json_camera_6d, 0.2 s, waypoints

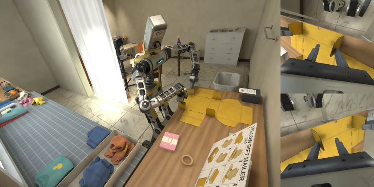R 373 59 1137, 42 48 77, 42 -86 30, 50. L 490 -44 1270, -15 98 12, 57 -1 82, 50. Base. Camera 773, -15 -84 -52
{"right": {"position": [0.373, 0.059, 1.137], "rotation": [-0.807, -0.195, 0.558, 0.418, -0.856, 0.305], "gripper": 0.050}, "left": {"position": [0.490, -0.044, 1.270], "rotation": [-0.805, -0.194, 0.561, 0.574, -0.012, 0.819], "gripper": 0.050}, "base": [0.000, 0.000, 0.000]}

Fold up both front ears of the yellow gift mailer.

{"right": {"position": [0.391, 0.053, 1.161], "rotation": [-0.806, -0.195, 0.558, 0.418, -0.856, 0.304], "gripper": 0.050}, "left": {"position": [0.474, -0.021, 1.256], "rotation": [-0.805, -0.194, 0.561, 0.574, -0.010, 0.819], "gripper": 0.050}, "base": [0.000, 0.000, 0.000]}
